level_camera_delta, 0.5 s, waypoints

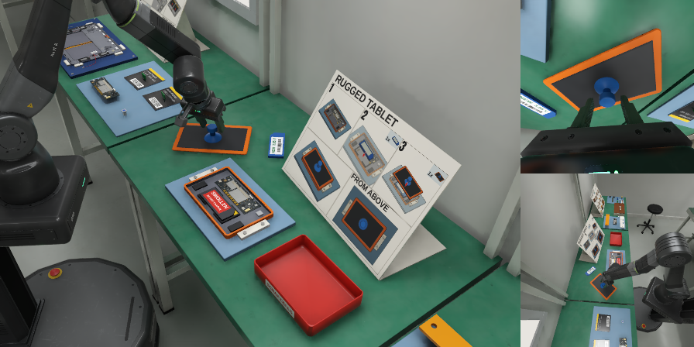R -144 837 1188, 17 91 37, -91 0 42, 49. Base. Camera 887, -1 65 76, 100 1 0

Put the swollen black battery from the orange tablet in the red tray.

R510460415483468496500 B500500500
